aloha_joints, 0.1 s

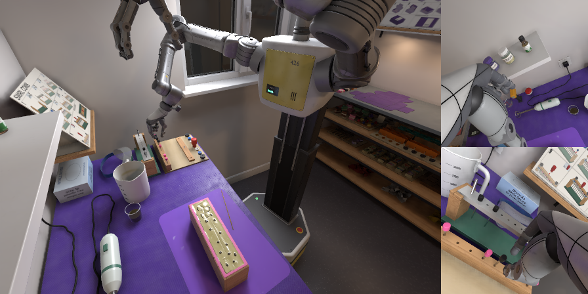R joints 87 87 -119 115 -145 39 -84, 529 -441 113, 3 0 -100, 97 -25 3, 10, tips 16 32 135, 16 69 136, 7 47 80, -11 43 71. L joints 111 38 -62 88 78 -98 72, 675 -6 606, 0 0 -100, -100 0 0, 104, tips 9 10 133, 25 -112 135, 6 -113 135, -11 -113 131. Torso joints 881. Base. Camera 893 461 687, -54 -61 -58, -74 67 -1
[1.929, 0.666, -1.087, 1.537, 1.369, -1.706, 1.256, 1.00, 0.009, 0.010, 0.133, 0.025, -0.112, 0.135, 0.006, -0.113, 0.135, -0.011, -0.113, 0.131, 1.521, 1.518, -2.074, 2.002, -2.534, 0.684, -1.466, 0.09, 0.016, 0.032, 0.135, 0.016, 0.069, 0.136, 0.007, 0.047, 0.080, -0.011, 0.043, 0.071, 0.881, 0.000, 0.000, 0.000]

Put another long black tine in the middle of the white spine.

[1.929, 0.666, -1.087, 1.536, 1.369, -1.706, 1.255, 1.00, 0.009, 0.010, 0.133, 0.025, -0.112, 0.135, 0.006, -0.113, 0.135, -0.011, -0.113, 0.131, 1.510, 1.501, -2.066, 1.994, -2.542, 0.688, -1.453, 0.09, 0.016, 0.032, 0.135, 0.016, 0.069, 0.136, 0.007, 0.047, 0.080, -0.011, 0.043, 0.071, 0.881, 0.000, 0.000, 0.000]
